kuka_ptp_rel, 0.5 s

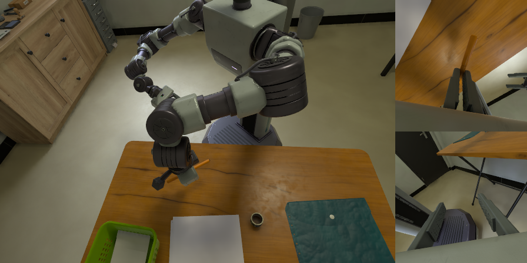R joints 44 52 -56 113 -56 31 -134, 355 -59 736, -29 89 -36, 96 26 -13, 72. L joints 120 34 -126 81 -75 42 -58, 534 259 841, -16 -20 -97, -17 -96 23, 9. Torso joints 523. Camera 640 561 1450, -30 -53 -79, -78 61 -12

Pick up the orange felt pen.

R: PTP_REL {A1 -1.14, A2 -9.45, A3 3.91, A4 19.05, A5 9.08, A6 -35.87, A7 24.04}
R: GRIP(30.3)
L: PTP_REL {A1 -0.08, A2 11.62, A3 6.95, A4 8.36, A5 0.66, A6 -5.75, A7 20.86}
L: GRIP(0.0)
